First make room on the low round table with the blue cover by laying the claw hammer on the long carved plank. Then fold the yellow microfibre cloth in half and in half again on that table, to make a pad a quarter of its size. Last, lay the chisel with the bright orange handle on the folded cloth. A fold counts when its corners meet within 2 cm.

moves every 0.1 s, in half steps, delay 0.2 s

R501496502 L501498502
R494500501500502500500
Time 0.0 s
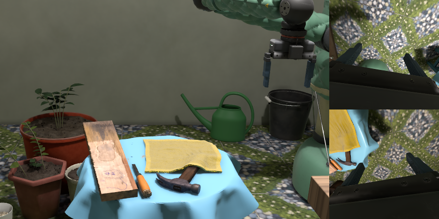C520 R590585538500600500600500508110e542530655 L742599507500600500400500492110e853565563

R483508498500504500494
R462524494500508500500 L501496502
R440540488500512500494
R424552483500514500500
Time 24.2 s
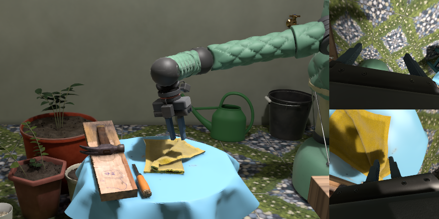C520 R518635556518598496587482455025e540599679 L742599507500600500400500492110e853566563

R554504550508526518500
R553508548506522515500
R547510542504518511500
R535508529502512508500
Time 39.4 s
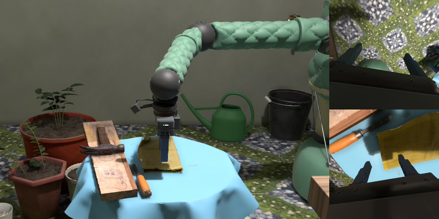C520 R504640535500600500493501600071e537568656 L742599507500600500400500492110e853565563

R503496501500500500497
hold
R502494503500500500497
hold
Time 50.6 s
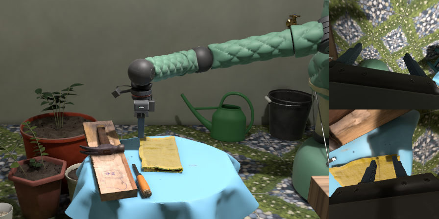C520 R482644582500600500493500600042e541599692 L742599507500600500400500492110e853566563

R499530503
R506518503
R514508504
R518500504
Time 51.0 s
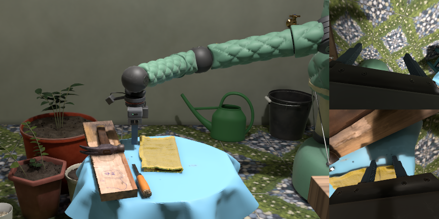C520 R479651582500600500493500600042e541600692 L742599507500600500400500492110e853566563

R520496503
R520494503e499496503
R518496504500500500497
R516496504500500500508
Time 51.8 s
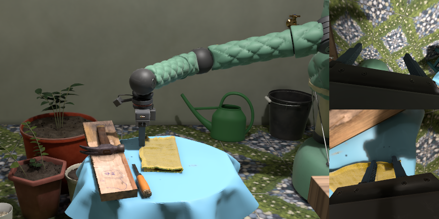C520 R485651583500600500493500600040e542601696 L742599507500600500400500492110e853566563

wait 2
R496492500
R488486500
R487474498
R493464495
R507458492
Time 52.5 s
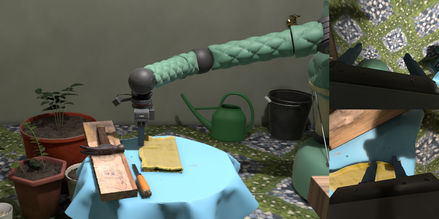C520 R484650583500600500493500600040e542600695 L742599507500600500400500492110e853566563

R521460488
R541468483
R555478480
R548488484e497494495
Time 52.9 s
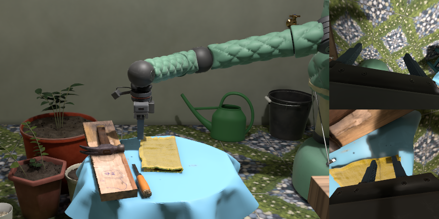C520 R486643580500600500493500600040e541599693 L742599507500600500400500492110e853566563

R534492490e497492495
R516494496
hold
hold
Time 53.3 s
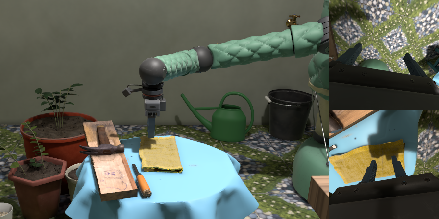C520 R494641577500600500493500600040e541599694 L742599507500600500400500492110e853566563

hold
R503490494
R505482481
R510476460500502500500
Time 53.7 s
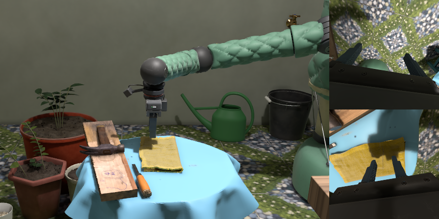C520 R494641577500600500493500600040e541599694 L742599507500600500400500492110e853566563

R513474442
R517480421
R519488408e482430416
R520494401e484418408
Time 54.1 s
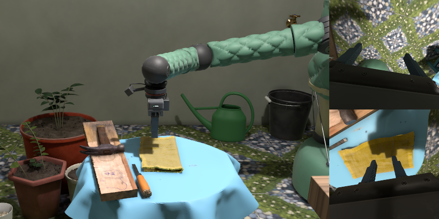C520 R497637565500600500493500600040e539593684 L742599507500600500400500492110e853566563

R519494404e489412407
R516502415
R515508429
R511508450497502499500
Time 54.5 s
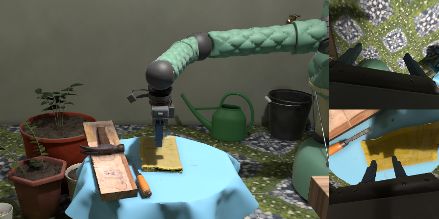C520 R501637545500600501494499600040e536577666 L742599507500600500400500492110e853566563

R507506468 L501496502
R505502488
hold
hold
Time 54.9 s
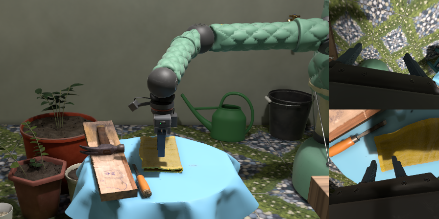C520 R502639537500600500494500600040e537570659 L742599507500600500400500492110e853566563

R501496502
R501498502
R502508503
R502520503
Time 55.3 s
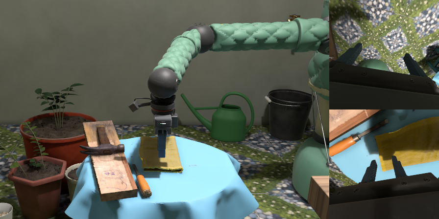C520 R502640537500600499494501600040e537570659 L742599507500600500400500492110e853566563

R502532503
R502536503
R500532504
R502526503
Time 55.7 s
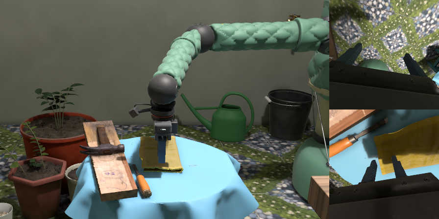C520 R502647537500600500494500600040e537570658 L742599507500600500400500492110e853566563

R501518502
R502516503
R501506502500500500497
hold
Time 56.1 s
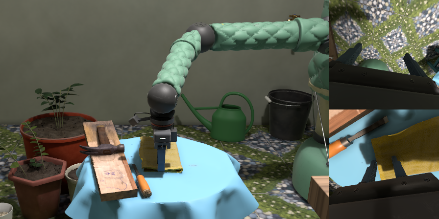C520 R502652538500600500495500600040e537569657 L742599507500600500400500492110e853566563

R501502502500500500497
hold
R504500502500500500497
hold
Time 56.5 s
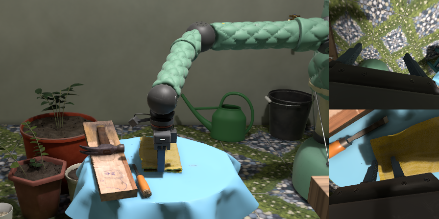C520 R502652538500600500495500600034e537569656 L742599507500600500400500492110e853566563

R503500501498498501497
hold
hold
R502500503500500500497
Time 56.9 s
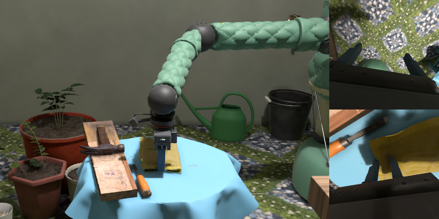C520 R502652538500600500494500600029e537569656 L742599507500600500400500492110e853566563

hold
R501500502499500498497
hold
R503500501498500501497
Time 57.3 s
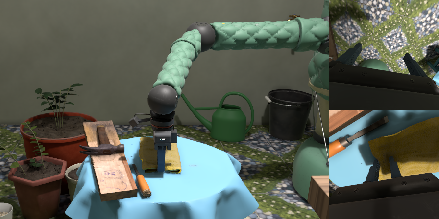C520 R502652538500600501494499600023e537569656 L742599507500600500400500492110e853566563

R504500502498500501500
hold
hold
R502500503500500500497
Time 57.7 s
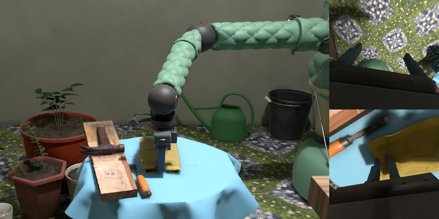C520 R502652538500600500494500600021e537569656 L742599507500600500400500492110e853566563

hold
R501502502500500500497
hold
R504500502497500499497
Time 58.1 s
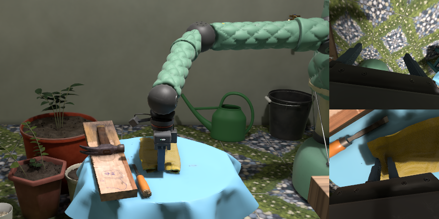C520 R502652538500600501494499600016e537569656 L742599507500600500400500492110e853566563

hold
hold
R501502502500500500497
hold
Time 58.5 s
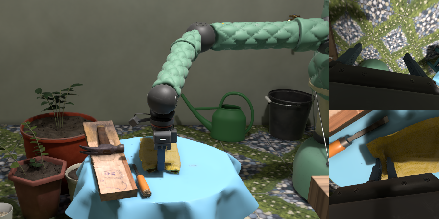C520 R502652538500600500494500600014e537569657 L742599507500600500400500492110e852566563

R504500502500500500497
hold
R502502503500500500497
hold
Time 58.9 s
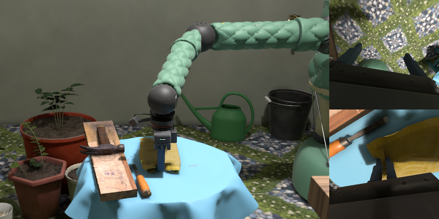C520 R502652538500600500494500600012e537569656 L742599507500600500400500492110e852566563

hold
hold
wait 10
R501490506497500499500
R502474512496500500500
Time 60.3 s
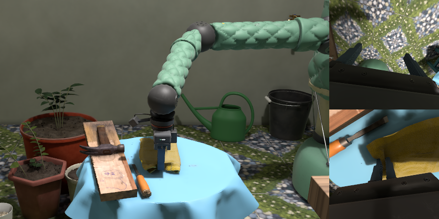C520 R502652538500600500494500600010e537569656 L742599507500600500400500492110e852566563

R501456522493500499500
R501440530490500499500
R502438540486500499500
R501440550478500498500
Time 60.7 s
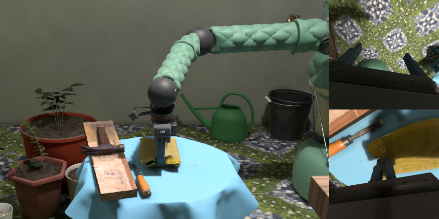C520 R502645541501600496494504600010e536577665 L742599507500600500400500492110e853566563

R497448564474500499500
R497456571469500499500
R497472575469500497500
R498488577469500497500
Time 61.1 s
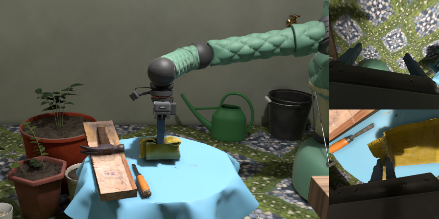C520 R501634553501597478494522597010e540598684 L742599507500600500400500492110e853566563

R498506577469500497500
R497522575469500499500 L503498501
R497532568471500498500
R498532554474500499500
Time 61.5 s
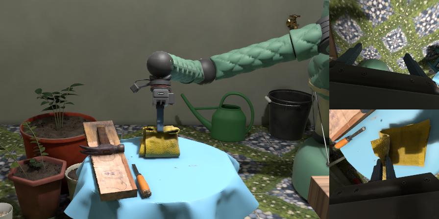C520 R500635569503590457495543590010e550619703 L742599507500600500400500492110e853566563

R499534542481500499500 L501498502
R501530530488500500500
R500528521493500499500
R499524514496500500500
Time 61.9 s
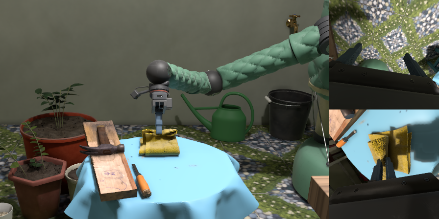C520 R500642578503583445496555583010e559632713 L742599507500600500400500492110e853566563

R500512509
hold
R501496502
hold
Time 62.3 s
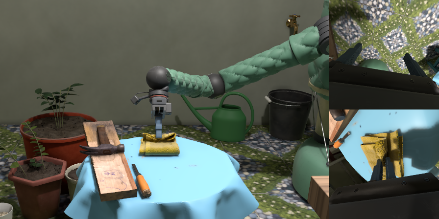C520 R500646580503582443495557582010e561635715 L742599507500600500400500492110e853566563

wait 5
R501496502497500499500
hold
hold
hold
hold
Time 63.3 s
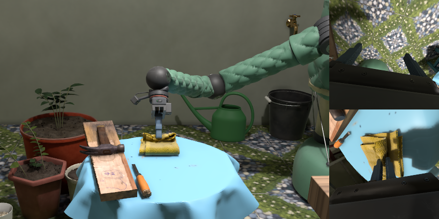C520 R500646580504582442496558582010e562635715 L742599507500600500400500492110e853566563

hold
R500496500
hold
hold
hold
R501496502500500500516
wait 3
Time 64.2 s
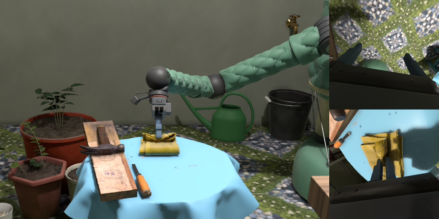C520 R500646580504582443496558582025e561635715 L742599507500600500400500492110e853566563

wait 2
R501494502
R501488511e499492505
R501482522
R500470532503500501500
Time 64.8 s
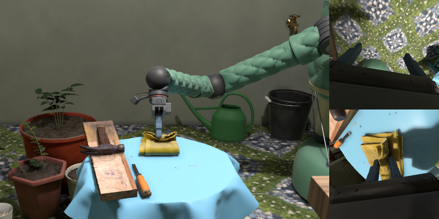C520 R500645581504582442496558582026e561635716 L742599507500600500400500492110e853566563

R498458533508500502500
R500452525520498503500
R501450513531500501500
R500458504533500502500
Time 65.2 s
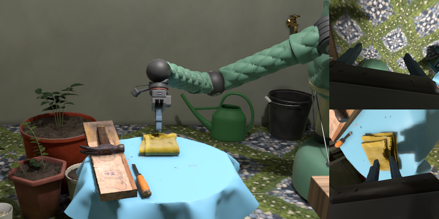C520 R499640587503584446495554584026e561632718 L742599507500600500400500492110e853566563

R499464503528500500500
R501476502516500500500
R501488502507500501500
R501496502 L501496502
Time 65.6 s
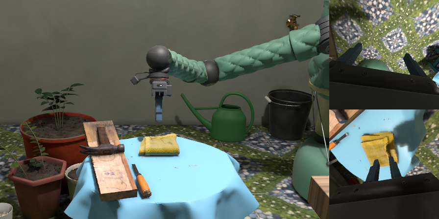C520 R499632588502594465495535593026e552618714 L742599507500600500400500492110e853566563

hold
R502496499
R500494491502508499500
R495492480503520498500
